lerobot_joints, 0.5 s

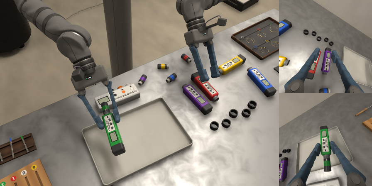R joints 69 18 -73 60 64 -49 -128, 822 -62 910, 68 31 -66, 22 -95 -22, 34. L joints 41 42 -49 106 40 -92 -67, 670 291 905, 75 20 -63, 47 -83 30, 44. Camera 1248 -18 1566, -62 7 -78, 11 99 0
{"right_j1.pos": 68.9, "right_j2.pos": 18.2, "right_j3.pos": -72.9, "right_j4.pos": 60.0, "right_j5.pos": 64.3, "right_j6.pos": -49.0, "right_j7.pos": -128.4, "right_grip.pos": 27, "left_j1.pos": 40.9, "left_j2.pos": 42.0, "left_j3.pos": -49.2, "left_j4.pos": 106.4, "left_j5.pos": 40.1, "left_j6.pos": -92.3, "left_j7.pos": -66.6, "left_grip.pos": 36}

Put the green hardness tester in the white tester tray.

{"right_j1.pos": 68.4, "right_j2.pos": 19.3, "right_j3.pos": -76.1, "right_j4.pos": 55.9, "right_j5.pos": 61.8, "right_j6.pos": -42.1, "right_j7.pos": -144.5, "right_grip.pos": 0, "left_j1.pos": 41.8, "left_j2.pos": 42.0, "left_j3.pos": -57.2, "left_j4.pos": 102.6, "left_j5.pos": 29.7, "left_j6.pos": -91.9, "left_j7.pos": -75.9, "left_grip.pos": 36}
